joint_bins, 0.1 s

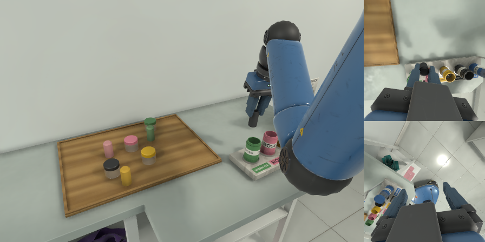R joints 0 38 77 0 -115 10, 637 -213 205, 0 0 -100, -17 -99 0, 94. L joints -1 12 108 -5 -107 17, 534 225 147, 22 7 -97, 30 -95 0, 25. Torso joints 764. Base. Camera -103 397 475, 86 6 -51, 8 -100 1

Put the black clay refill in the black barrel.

128 128 128 128 128 128 255 118 133 124 126 126 137 62 128 128 128 128
